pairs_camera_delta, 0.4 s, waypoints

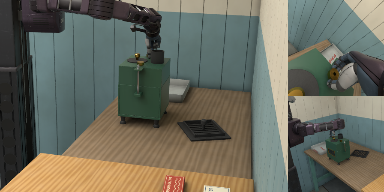R 25 -181 1952, -2 95 32, 9 -32 94, 27, tips 13 17 104, 20 57 105, 4 56 105, -8 36 47, -18 35 42. Base. Camera 683, 3 -95 -30

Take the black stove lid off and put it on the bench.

position x=+1 y=+0 z=-1 rotation rx=-0.4 ry=+0.0 rz=+0.3 grip=+14 thumb thumb_x=+0 thumb_y=-4 thumb_z=+1 index index_x=+0 index_y=+10 index_z=+0 middle middle_x=+1 middle_y=+10 middle_z=+0 ring ring_x=+0 ring_y=-2 ring_z=+7 little little_x=+1 little_y=-2 little_z=+6 | base forward=+0 left=+0 turn_left=+0.0
